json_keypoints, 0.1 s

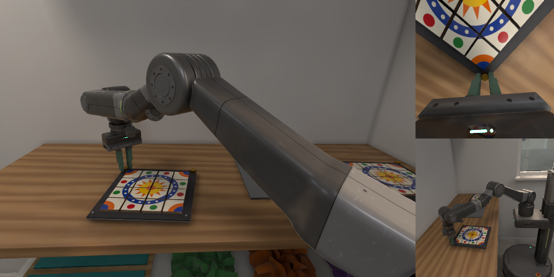R 632 498 32, 0 -1 -100, -63 78 0, 17. Base. Camera -71 276 387, 94 -7 -34, -6 -100 3
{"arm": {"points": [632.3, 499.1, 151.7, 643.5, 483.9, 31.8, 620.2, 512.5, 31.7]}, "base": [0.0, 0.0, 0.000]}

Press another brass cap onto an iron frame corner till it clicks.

{"arm": {"points": [632.1, 499.5, 153.1, 647.4, 480.1, 33.3, 617.8, 516.5, 32.8]}}
